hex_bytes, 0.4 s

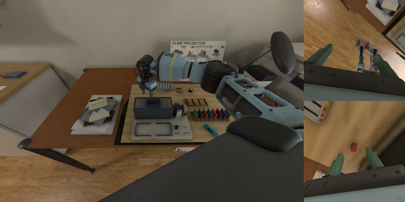R -28 446 463, 1 100 0, 72 -1 -70, 58. L -396 120 60, 0 100 0, 91 0 41, 110. Base. Head -24 47. Camera 520, 0 73 68, 100 0 0

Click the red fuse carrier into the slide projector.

7FE7FF81F80080080079B800800800800800800000800800800800800
